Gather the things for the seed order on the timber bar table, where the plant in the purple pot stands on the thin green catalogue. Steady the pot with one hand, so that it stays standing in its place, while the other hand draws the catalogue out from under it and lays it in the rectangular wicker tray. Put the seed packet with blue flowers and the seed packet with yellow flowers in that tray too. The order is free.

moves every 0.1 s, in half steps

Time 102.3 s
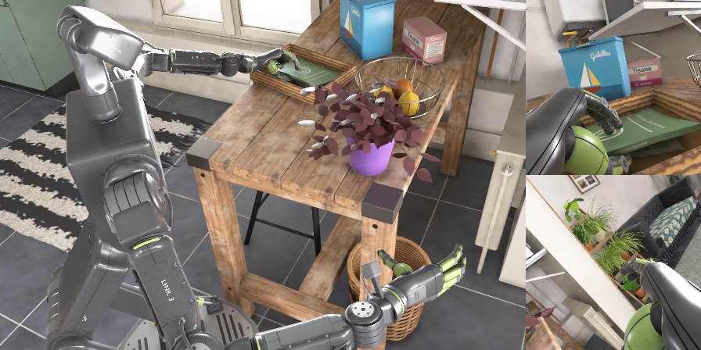C541 R559708422518524595598488485096t515473614i521621614m504621616r488622612l471619591e452702366 L505724639572569491440555441030t516477624i523432625m507432625r490460565l479461559e385686612

L499492496492498508500t500531498i500475500m500475500
L495492497489498510500t500530497
L492494498489498512500t500522497
L493494496489500512500t502514497
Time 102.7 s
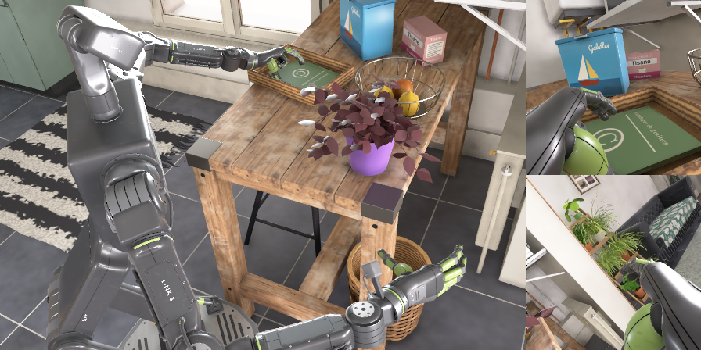C541 R559708422518524595598488485096t515473614i521621614m504621616r488622612l471619591e452702366 L505724639566574486437545437088t515510623i523406625m507406625r490460566l479460559e388676614

L493492496489500510500t501506498
L492494492489500510500t501501499
L492488490492500508500t500499500
L488480489492500508500t501497501
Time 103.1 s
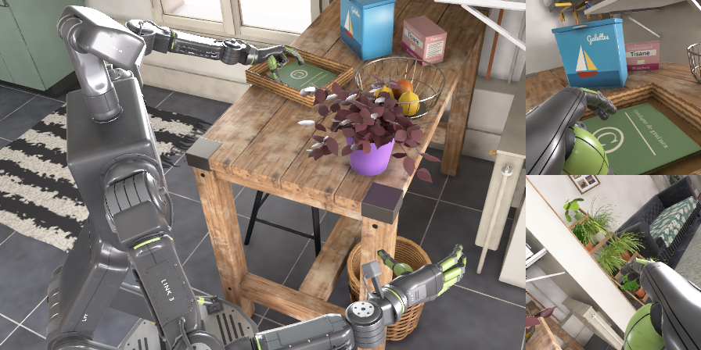C541 R559708422518524595598488485096t515473614i521621614m504621616r488622612l471619591e452702366 L504722637561577481434536434090t515511622i523406625m507406625r490460566l479460559e389667614

L486474489494500507500t501496501e496462499
L486466490t501496501e493464496
R498498500 L484454488500498500500t500493501e478474497
L483436486503498497500t499494501e460496497
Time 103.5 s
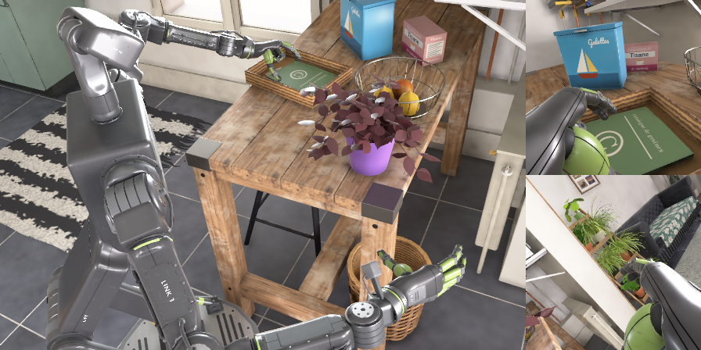C541 R559708422518524595598488485096t515473614i521621614m504621616r488622612l471619591e452703366 L501717635559578479433533433085t516506623i523406625m507406625r490460566l479460559e386660614

L475428482507500496500e446518495
L466428478508502494500e434542493
L451434474508502492500e425562488
L436442475508500492500e421562479
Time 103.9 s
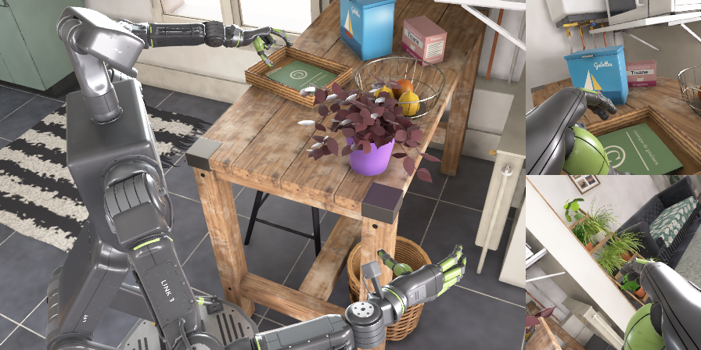C541 R559708422518524595598488485096t515473614i521621614m504621616r488622612l471619591e452703366 L495702631562576482435538435080t515501624i523406625m507406625r490460566l479460559e372669612

L429446477508500492500e424554472
L427452479508500492500e430550467
L429454479508500492500e434546464
L439462481508500494500
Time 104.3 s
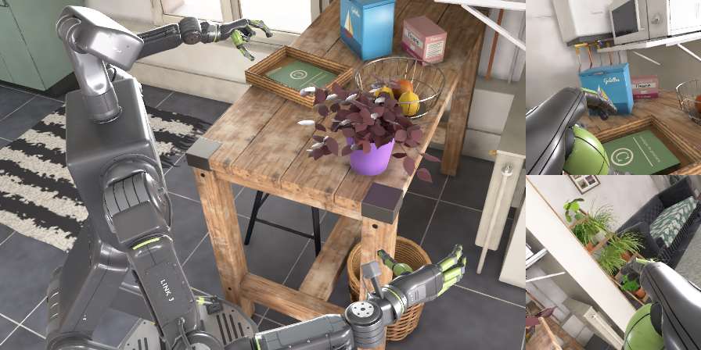C541 R559708422518524595598488485096t515473614i521621614m504621616r488622612l471619591e452702366 L478689625568572488438548438080t515501624i523406625m507406625r490460566l479460559e356681605

L463478489
L490492498502502499500
hold
L502500500
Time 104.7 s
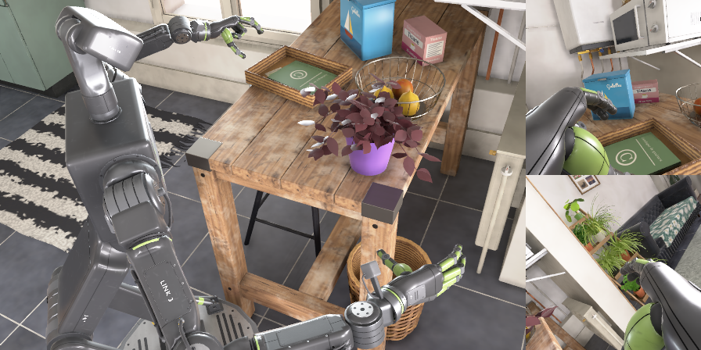C541 R559708422518524595598488485096t515473614i521621614m504621616r488622612l471619591e452702366 L473686624569572490439551439080t515501624i523406625m507406625r490460566l479460559e352683602

hold
hold
hold
hold
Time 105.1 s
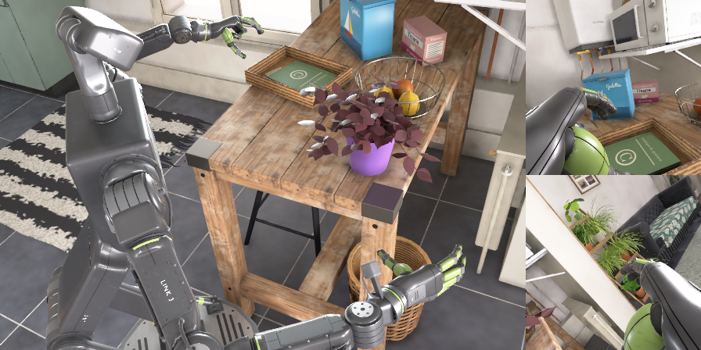C541 R559708422518524595598488485096t515473614i521621614m504621616r488622612l471619591e452702366 L473686624569572490439550439080t515501624i523406625m507406625r490460566l479460559e352683602

hold
hold
hold
hold
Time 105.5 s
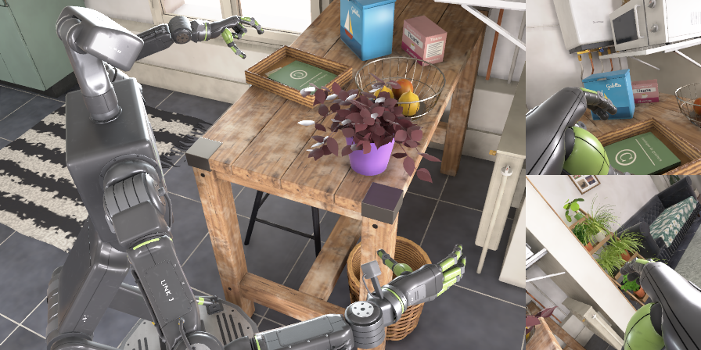C541 R559708422518524595598488485096t515473614i521621614m504621616r488622612l471619591e452702366 L473686624569572490439550439080t515501624i523406625m507406625r490460566l479460559e352683602

done
